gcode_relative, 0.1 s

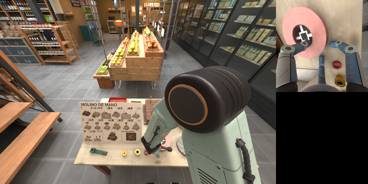R 284 92 20, 23 -23 -95, -66 68 -33, 55, tips 0 -42 147, 28 15 146, -28 15 147. Base. Head 0 41. Camera 59 210 717, 75 0 -66, 0 -100 0

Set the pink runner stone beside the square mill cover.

G91 G1 X0.0 Y0.0 Z0.0 A0.0 B0.0 C0.0 S49.2
M100 (index) -1.5 -1.2 0.4
M100 (middle) 0.8 -1.0 0.1
